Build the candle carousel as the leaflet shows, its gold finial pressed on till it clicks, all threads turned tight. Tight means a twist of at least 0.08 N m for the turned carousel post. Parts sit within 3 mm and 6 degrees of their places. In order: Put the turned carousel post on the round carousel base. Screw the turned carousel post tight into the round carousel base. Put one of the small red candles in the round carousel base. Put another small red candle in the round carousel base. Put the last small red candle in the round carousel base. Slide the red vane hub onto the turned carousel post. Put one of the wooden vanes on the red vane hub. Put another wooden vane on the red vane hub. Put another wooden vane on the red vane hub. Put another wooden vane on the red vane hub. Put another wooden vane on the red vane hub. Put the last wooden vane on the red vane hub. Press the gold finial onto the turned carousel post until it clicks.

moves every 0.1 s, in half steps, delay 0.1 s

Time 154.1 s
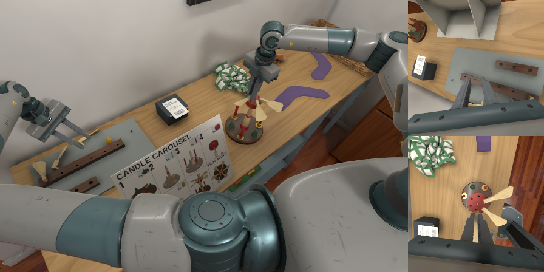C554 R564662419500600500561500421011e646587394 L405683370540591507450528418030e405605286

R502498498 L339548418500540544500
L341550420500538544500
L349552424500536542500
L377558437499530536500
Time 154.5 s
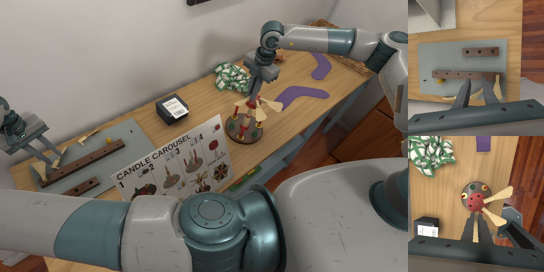C554 R564661419500600500561500421011e646587394 L379691358519598501429515431030e404605283

L421564459499520524500
L460558479500512514500
L487540492
hold
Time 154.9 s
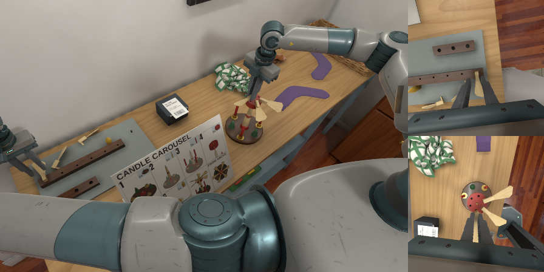C554 R564661419500600500561500421011e646587394 L366701351507600499420505440030e405607282

hold
L502498498500500502500
hold
hold
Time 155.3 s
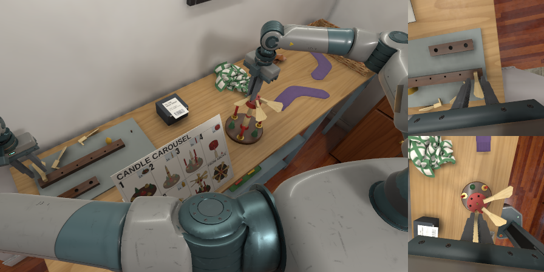C554 R564661419500600500561500421011e646587394 L365702351505600499420504440030e405608282

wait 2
R502498498
R500498500
hold
L502496498
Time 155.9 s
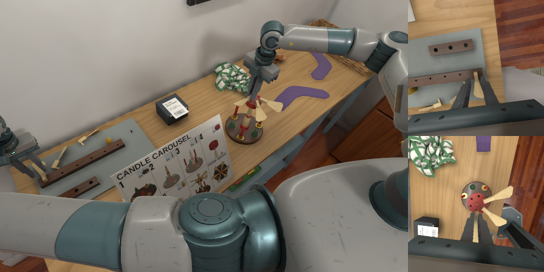C554 R564661420500600500561500421011e646587394 L366703351505600499420504440030e405608282

hold
hold
R502508498502504502500 L504510497
R502518498502506502500 L504526497498500502500
R502526498502506502500 L506536497e505514523
